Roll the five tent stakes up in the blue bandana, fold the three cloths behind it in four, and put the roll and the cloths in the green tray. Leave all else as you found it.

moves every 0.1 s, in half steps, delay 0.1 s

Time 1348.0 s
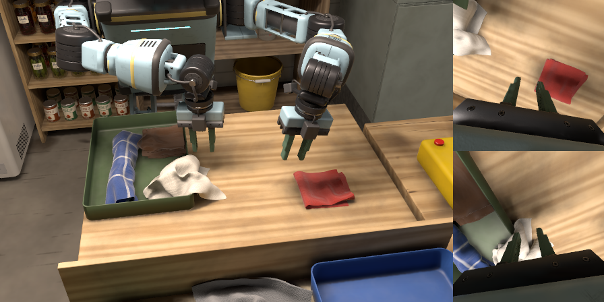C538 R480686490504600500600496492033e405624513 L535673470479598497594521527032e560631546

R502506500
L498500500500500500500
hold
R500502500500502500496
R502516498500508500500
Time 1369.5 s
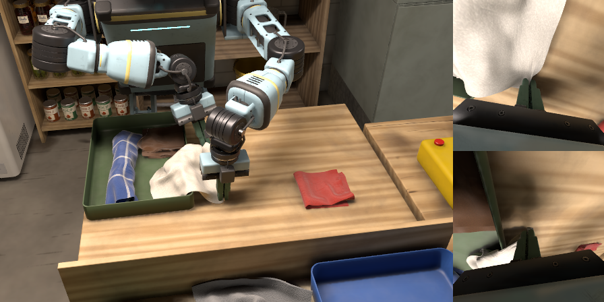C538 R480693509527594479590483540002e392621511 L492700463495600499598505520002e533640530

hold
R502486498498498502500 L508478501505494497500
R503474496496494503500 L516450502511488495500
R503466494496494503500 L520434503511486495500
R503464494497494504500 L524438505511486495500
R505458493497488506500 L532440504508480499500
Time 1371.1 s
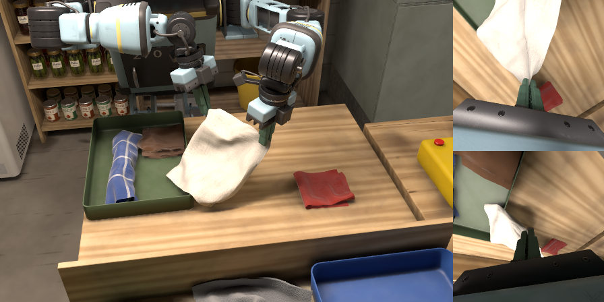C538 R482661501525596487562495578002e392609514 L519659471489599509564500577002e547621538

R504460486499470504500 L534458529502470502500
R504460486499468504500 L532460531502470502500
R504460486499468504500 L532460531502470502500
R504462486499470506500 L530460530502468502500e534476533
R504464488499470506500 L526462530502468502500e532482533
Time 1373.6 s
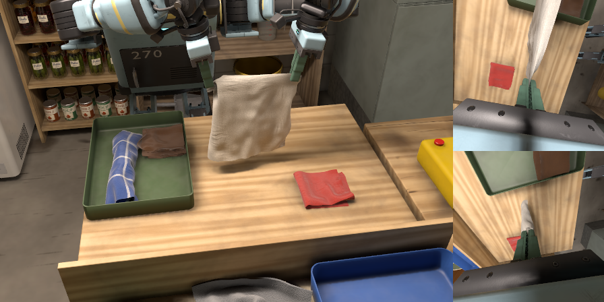C538 R485637492521598503487500599002e406605518 L535635497480598498487500599002e572614563

hold
hold
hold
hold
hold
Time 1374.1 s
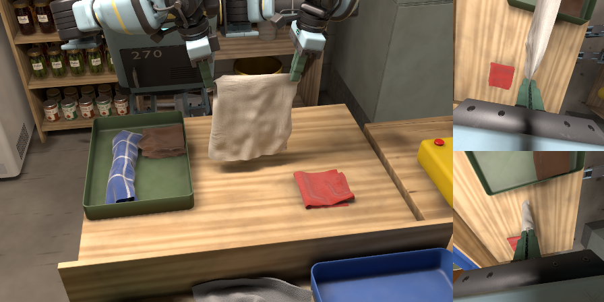C538 R485637492521598503487500599002e406605518 L535635497480598498487500599002e572614563

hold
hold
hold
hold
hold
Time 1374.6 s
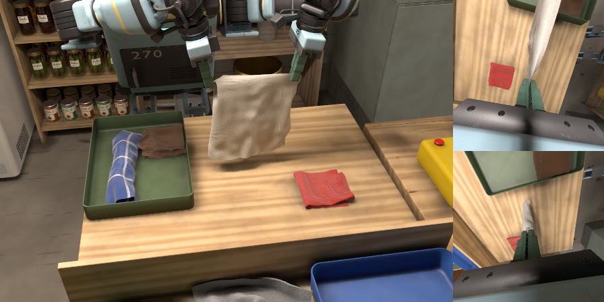C538 R485637492521598503487500599002e406605518 L535635497480598498487500599002e572614563

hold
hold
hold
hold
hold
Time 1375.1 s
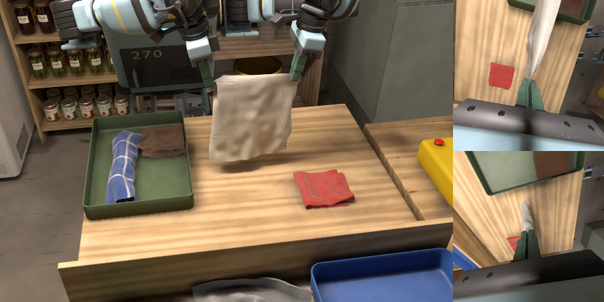C538 R485637492521598503487500599002e406605518 L535635497480598498487500599002e572614563

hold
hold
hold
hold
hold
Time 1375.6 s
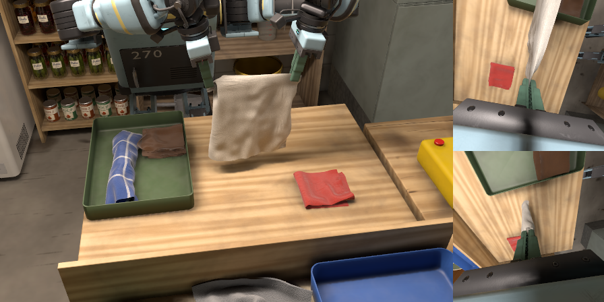C538 R485637492521598503487500599002e406605518 L535635497480598498487500599002e572614563

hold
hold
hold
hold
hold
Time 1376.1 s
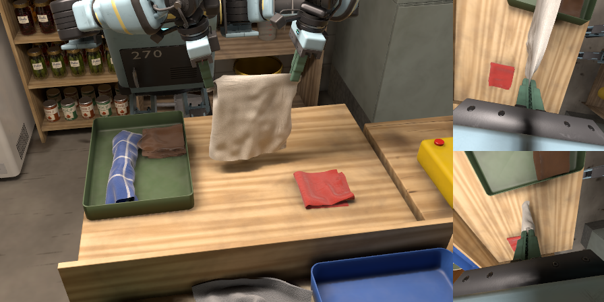C538 R485637492521598503487500599002e406605518 L535635497480598498487500599002e572614563

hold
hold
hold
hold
R496500499 L498500500 B500501500
R492500499 L494500499 B500503500
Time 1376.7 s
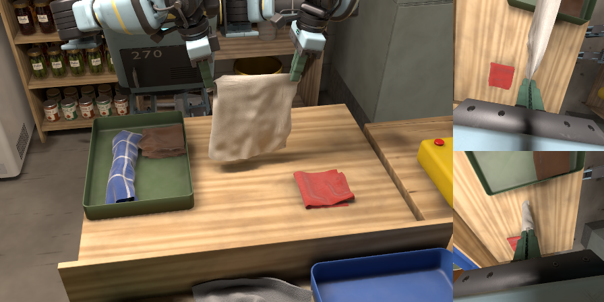C538 R485637492521598503487500599002e406605518 L535635497480598498487500599002e572614563

R486500498 L488500498 B500506500
R482500498 L484500498 B500509500
R478500497 L480500497 B500511500
R476500497 L476500497 B500513500
R472500496 L472500496 B500514500
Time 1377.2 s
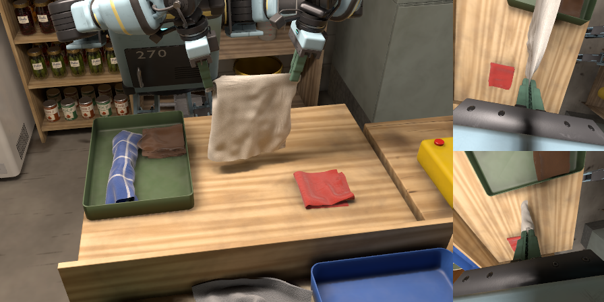C538 R485637491521598503487500599002e405606518 L535635497480598498487500599002e575614562

R470500496 L472500496 B500515500
R470500496e468496496 L472500496 B500514500
R474500497 L474500497 B500513500
R476498497 L476500497 B500512500
R478500497 L480500497 B500510500
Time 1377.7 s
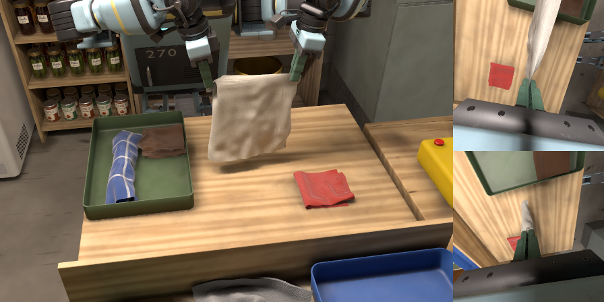C538 R485637492521598503487500599002e405606517 L535635497480598498487500599002e580613560

R484500498 L486500498 B500508500
R490500499 L490498499 B500505500
hold
hold
hold
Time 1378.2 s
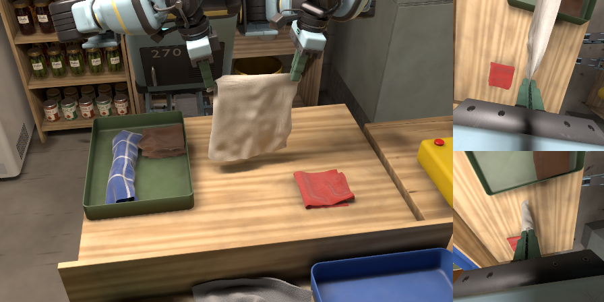C538 R485637492521598503487500599002e405606517 L535635497480598498487500599002e582613559

L500500500
hold
hold
R498502500499488506500 L500502500
R496506497496476512500 L500506498500500498500
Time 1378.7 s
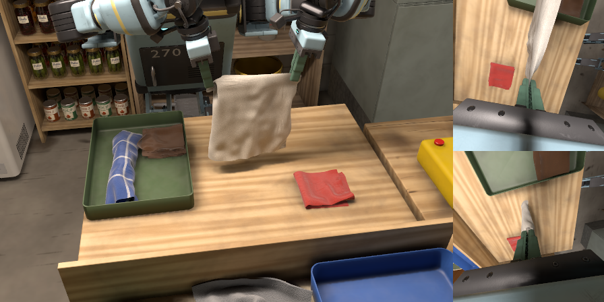C538 R485637492519598503484500599002e406606517 L535635497480598498487500599002e582613559

R499508496496472514500 L502508498
R497506496496472514500 L502508498
R496506497496472514500 L502506498500500498500
R495506495496472514500 L500506498
R497506496496472514500 L500506498
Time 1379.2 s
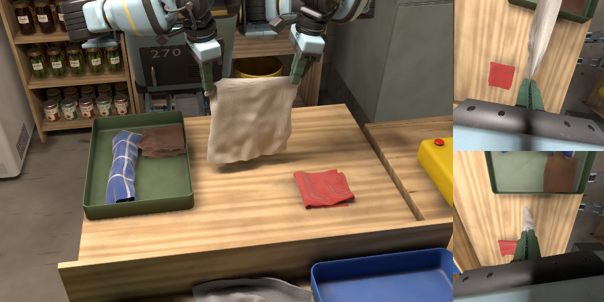C538 R484639491506600503458500591002e413606518 L535637497481598498487500599002e582613559

R497506496496474514500 L502508498498500498500
R497506496496472514500 L502508498
R495504495496474514500 L502506500500498498500
R496502497497484508500 L502504500
hold
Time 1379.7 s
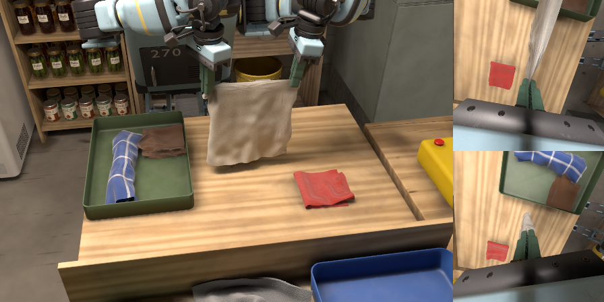C538 R484641489495600499439498579002e418606520 L535639496483598498487500599002e582614559

hold
hold
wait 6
R495510489 L499508490
R492518481 L497518479
R493522479e501506496 L495522477
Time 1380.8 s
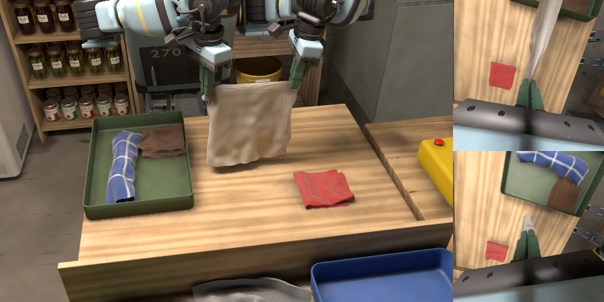C538 R483642488495600499439498579002e418606519 L534640495483598498487500599002e581614558

R496520481e502502498 L498520482
R501518490 L503520492
R504520501 L506520499
R507522507 L509522505
R509522511 L510522513
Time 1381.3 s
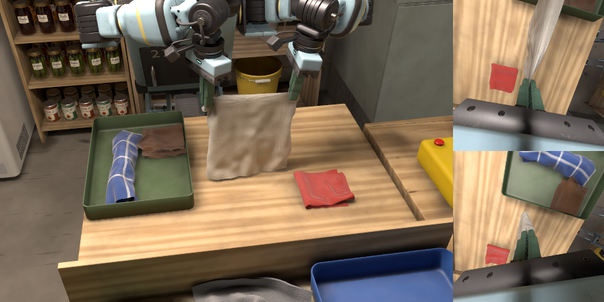C538 R484647486495600499439498579002e419608519 L534646492483598498487500599002e580616556

R509526519502500500500 L511524522502500500500
R508530527504500501500 L512528528504500501500
R506534533506500501500 L510534534504500501500
R505536535 L507536537504500501500
R501538534504502501500 L505536537506500501500
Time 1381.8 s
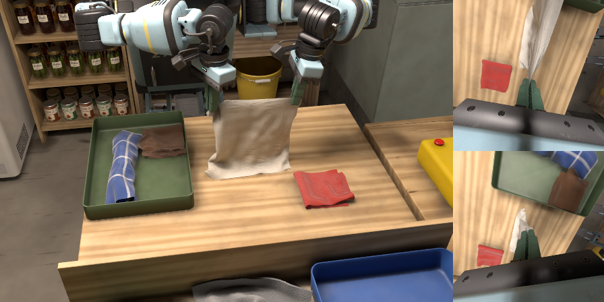C538 R486656493495600502439495579002e417613517 L537654500482598500487498599002e587621562

R499540536506502501500 L503540537506500501500
R497542536506500501500e487516492 L501542536506500501500e519512525
R497542536504500501500 L501542538506500501500
R497542536504500501500 L499540538
R495540534506500501500 L499538534504500501500
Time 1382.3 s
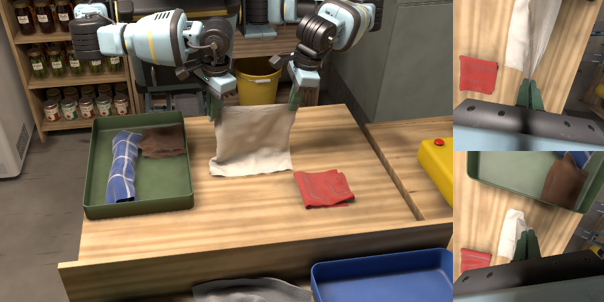C538 R486667503494600506439492579002e414618515 L537665510482598504487493599002e592626568

R497524522 L501524522
hold
hold
hold
hold
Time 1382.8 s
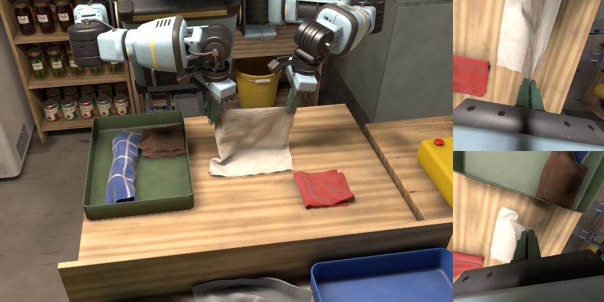C538 R486670506494600508439490578002e414620514 L537668512481598506487492599002e593627570

hold
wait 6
R507500505501502496500 L510500503
R515500508501502492500 L517500506
R519500509501502492500 L521500509
R519500509501502492500 L521500509
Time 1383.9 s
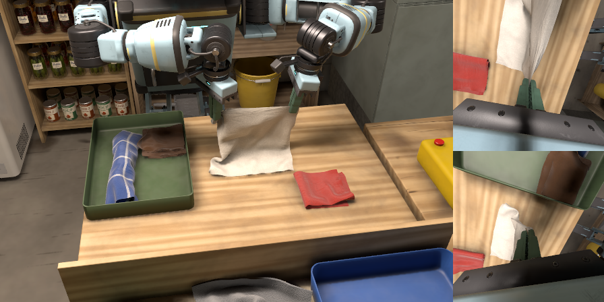C538 R489670507498600508439492579002e414621514 L539669513481598506487492599002e594627572

R519502509501502490500 L521500509
R519502509501500490500 L521500509
R519500509503500490500 L521498509
R521500511503502492500 L523498509
R519500511501502492500 L523500509
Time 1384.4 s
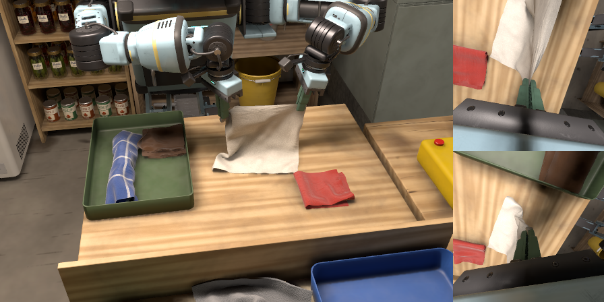C538 R494670509506599510439496579002e415623514 L544668516481598506487492599002e596628576

R519500509501500492500e502498500 L523500509
R519500509501500492500 L523498509
R519500509501502494500 L521498509
R511500506501502496500 L515500506
hold
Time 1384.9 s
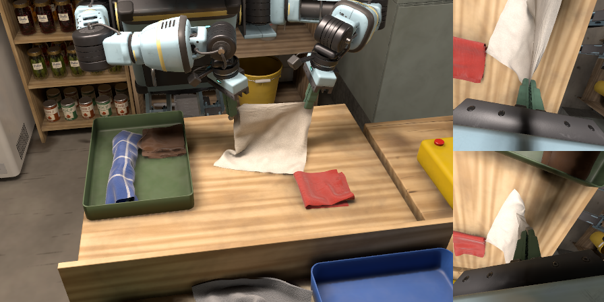C538 R499670511512599510439499580002e416623514 L549669518481598506487492599002e598629580

hold
hold
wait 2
R502510514502508500500 L506510501502506498500
R504520527504516501500 L510520499504514499500
R508526531504518501500 L512524500506518501500
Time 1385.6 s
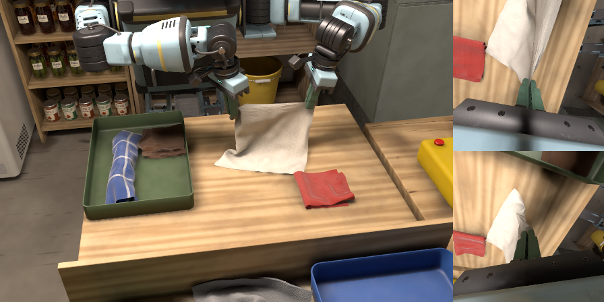C538 R499672513513599511442499582002e416624514 L550670518482598507491491599002e598630579

R508526531504518501500 L514524502506518501500
R506526529504516499500 L512524504504516499500e499500496
R506522527504514499500 L510524503504514499500
R507522525504512501500 L508522503502512500500
R507522525504512501500 L509522505502510500500
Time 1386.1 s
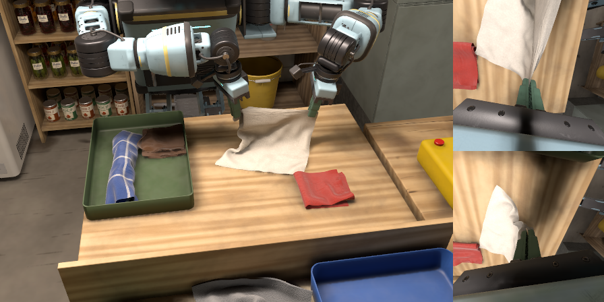C538 R502678521515598512455496589002e417627514 L552676518483598514505486599002e597631578

R507522525504512501500 L509522505504510499500
R505520525504512499500e500502500 L507520505504510499500
R502514516 L504512503
L502504502500502500500
hold
